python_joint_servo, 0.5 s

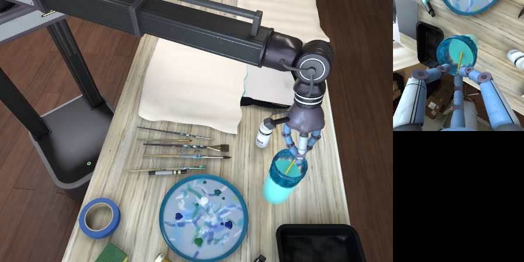R joints -27 273 273 -15 -79 -100, 1000 415 219, 29 -13 -95, -58 77 -28, 12, tips 0 -25 147, 8 4 147, -8 5 147. Torso joints 722. Camera 1132 -1 862, -45 32 -83, 62 79 -2
arm.servo_j([-0.470, 0.273, 0.273, -0.255, -1.374, -1.740])
arm.gripper.move(0.012)
arm.move_thumb(0.000, -0.025, 0.147)
arm.move_index(0.008, 0.004, 0.147)
arm.move_middle(-0.008, 0.005, 0.147)
torso.move(0.722)

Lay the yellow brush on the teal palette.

arm.servo_j([-0.456, 0.274, 0.274, -0.268, -1.428, -1.598])
arm.move_index(0.007, 0.004, 0.147)
arm.move_middle(-0.007, 0.004, 0.147)
